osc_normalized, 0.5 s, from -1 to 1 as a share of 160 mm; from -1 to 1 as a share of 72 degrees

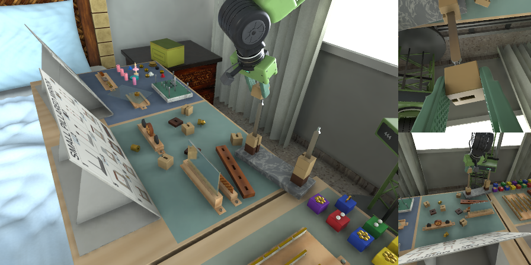R 737 21 243, -38 -33 -86, 64 -77 1, 35. Base. Camera 957 686 585, -6 -80 -59, -100 4 4

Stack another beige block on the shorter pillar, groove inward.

[-0.049, 0.014, 0.000, -0.004, 0.000, -0.002, 1.00, 0.000, 0.000, 0.000]
